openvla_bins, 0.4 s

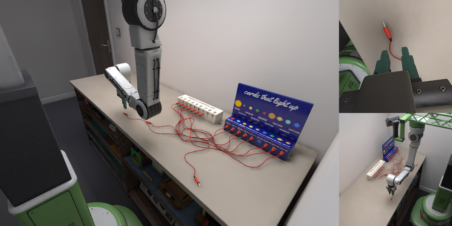R -262 -45 1093, 0 87 50, 79 -31 52, 25. Base. Camera 576, 0 -87 -50

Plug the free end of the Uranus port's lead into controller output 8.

113 142 143 127 112 118 67 128 128 128
